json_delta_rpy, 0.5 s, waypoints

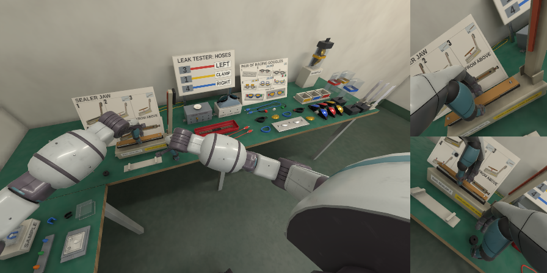R 668 -133 47, 1 1 -100, 100 -7 1, 46, tips 22 25 154, 33 91 155, 9 91 155. L 828 3 95, 2 -3 -100, -97 22 -2, 22, tips 22 -36 153, 33 -79 156, 9 -79 154. Base. Camera 177 -40 706, 58 -34 -74, -50 -86 0

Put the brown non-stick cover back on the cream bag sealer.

{"right": {"position": {"x": -0.1, "y": 0.0, "z": -0.1}, "thumb": {"thumb_x": 0.1, "thumb_y": -0.1, "thumb_z": 0.0}, "index": {"index_x": 0.0, "index_y": 0.3, "index_z": 0.0}, "middle": {"middle_x": 0.0, "middle_y": 0.1, "middle_z": 0.0}}, "left": {"position": {"x": 0.3, "y": -0.1, "z": -7.3}, "thumb": {"thumb_x": 0.0, "thumb_y": 1.1, "thumb_z": 0.0}, "index": {"index_x": 0.1, "index_y": -1.1, "index_z": 0.0}, "middle": {"middle_x": -0.1, "middle_y": -1.0, "middle_z": 0.0}}}
